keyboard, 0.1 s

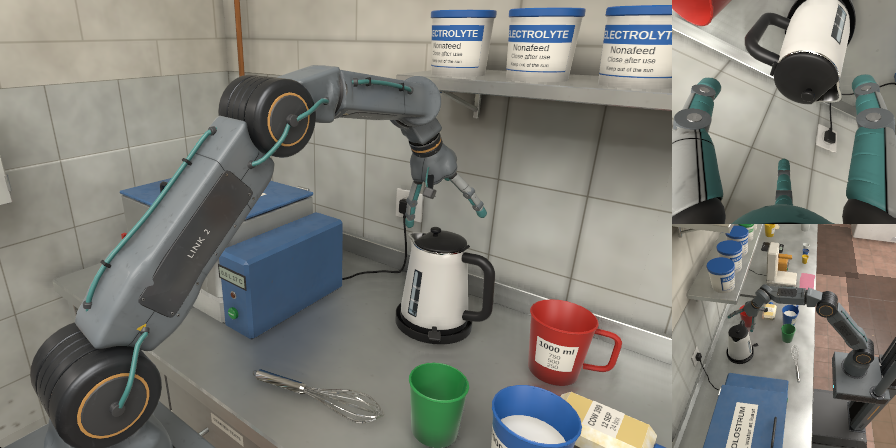R 231 339 966, 38 86 35, -69 1 72, 142, tips 0 -82 147, 76 43 145, -71 41 146. Camera 659, 0 37 93, 100 0 0

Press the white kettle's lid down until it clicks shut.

> a13 r4 s12
